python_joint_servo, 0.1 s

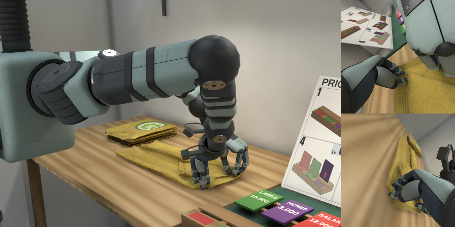R joints 121 61 32 120 19 -10 -106, 407 -201 14, 2 4 -100, 35 94 4, 9, tips 12 26 105, 18 47 105, 4 48 105, -11 44 103. L joints 92 -16 67 51 33 -13 -81, 520 -210 15, 0 -1 -100, -35 94 -1, 6, tips 12 -26 105, 18 -43 106, 3 -46 106, -11 -44 103. Torso joints 674. Base. Camera -318 -1037 465, 59 77 -23, 78 -62 -5
right.servo_j([2.118, 1.073, 0.556, 2.095, 0.334, -0.181, -1.855])
right.gripper.move(0.009)
right.move_thumb(0.012, 0.026, 0.105)
right.move_index(0.018, 0.047, 0.105)
right.move_middle(0.004, 0.048, 0.105)
right.move_ring(-0.011, 0.044, 0.103)
left.servo_j([1.598, -0.282, 1.166, 0.883, 0.584, -0.225, -1.407])
left.gripper.move(0.006)
left.move_thumb(0.012, -0.026, 0.105)
left.move_index(0.018, -0.043, 0.106)
left.move_middle(0.003, -0.046, 0.106)
left.move_ring(-0.011, -0.044, 0.103)
torso.move(0.674)
base.move(0.000, 0.000, 0.000)

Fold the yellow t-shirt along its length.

right.servo_j([2.106, 1.065, 0.556, 2.088, 0.330, -0.179, -1.854])
right.gripper.move(0.000)
right.move_thumb(0.013, 0.033, 0.104)
right.move_index(0.018, 0.043, 0.105)
right.move_middle(0.004, 0.044, 0.105)
right.move_ring(-0.011, 0.039, 0.103)
left.servo_j([1.591, -0.282, 1.163, 0.880, 0.582, -0.222, -1.414])
left.gripper.move(0.000)
left.move_thumb(0.013, -0.032, 0.105)
left.move_index(0.018, -0.038, 0.104)
left.move_middle(0.003, -0.040, 0.106)
left.move_ring(-0.011, -0.039, 0.102)
